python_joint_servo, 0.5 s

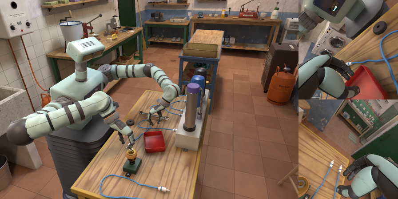R joints 104 100 -71 126 -128 95 -141, 473 -318 1073, 0 0 -100, 97 -26 0, 23, tips 13 22 104, 18 57 105, 3 57 105. L joints 105 35 -83 69 -71 98 46, 506 -8 965, 9 -16 -98, 87 49 0, 22, tips 13 -22 104, 20 -57 105, 5 -57 105. Torso joints 192. Base. Camera 772 -902 1662, -27 82 -50, 95 31 -2
right.servo_j([1.812, 1.740, -1.245, 2.195, -2.230, 1.659, -2.461])
right.gripper.move(0.023)
right.move_thumb(0.013, 0.022, 0.104)
right.move_index(0.018, 0.057, 0.105)
right.move_middle(0.003, 0.057, 0.105)
left.servo_j([1.826, 0.619, -1.446, 1.200, -1.241, 1.711, 0.797])
left.gripper.move(0.022)
left.move_thumb(0.013, -0.022, 0.104)
left.move_index(0.020, -0.057, 0.105)
left.move_middle(0.005, -0.057, 0.105)
torso.move(0.192)
base.move(0.000, 0.000, 0.000)

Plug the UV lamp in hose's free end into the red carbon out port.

right.move_index(0.019, 0.057, 0.106)
left.servo_j([1.901, 0.482, -1.503, 1.200, -1.290, 1.896, 0.530])
left.gripper.move(0.023)
